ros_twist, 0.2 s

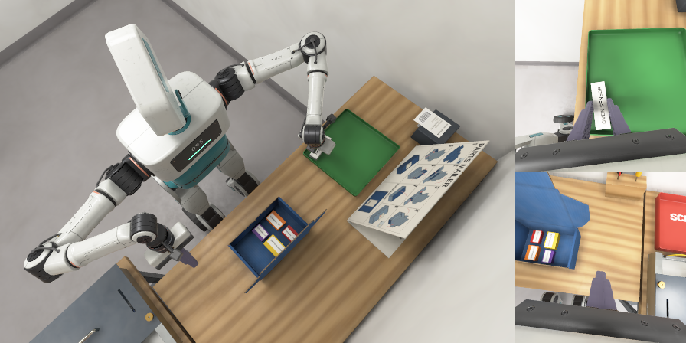R 390 -267 198, 34 -1 -94, -4 -100 -1, 0. L 387 369 33, -5 34 -94, 99 15 0, 33. Base. Camera 655 -131 1212, -30 20 -93, 72 69 -8

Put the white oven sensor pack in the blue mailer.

right_twist: {linear: {x: 0.000, y: 0.000, z: 0.000}, angular: {x: 0.00, y: 0.00, z: 0.00}}
right_gripper: {position: 0.000}
left_twist: {linear: {x: -0.001, y: 0.001, z: 0.014}, angular: {x: -0.01, y: 0.00, z: -0.02}}
left_gripper: {position: 0.023}
cmd_vel: {linear: {x: 0.000, y: 0.000}, angular: {z: 0.00}}
